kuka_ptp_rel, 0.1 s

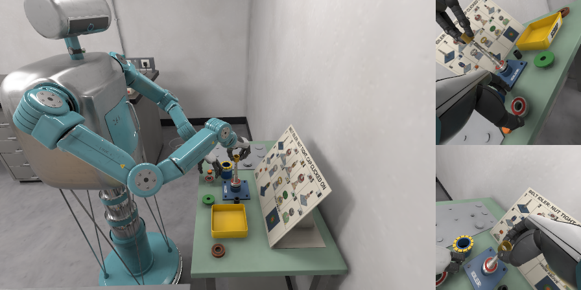R joints 49 11 -45 81 38 -67 26, 548 -1 1006, -10 25 -96, 92 39 0, 20, tips 15 29 124, 21 64 125, 4 64 125. L joints 41 31 -76 101 15 -58 55, 428 74 864, 0 -1 -100, -92 38 0, 65, tips 15 -7 125, 21 -86 126, 4 -86 125. Torso joints 424. Base. Camera 482 -778 1552, -1 85 -53, 100 -1 -3

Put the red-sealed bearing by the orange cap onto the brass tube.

R: PTP_REL {A1 -0.67, A2 -0.01, A3 -0.15, A4 -0.70, A5 -0.22, A6 1.13, A7 -0.48}
R: GRIP(4.7)
L: PTP_REL {A1 -0.63, A2 -0.50, A3 -0.14, A4 -1.52, A5 -0.72, A6 1.20, A7 0.04}
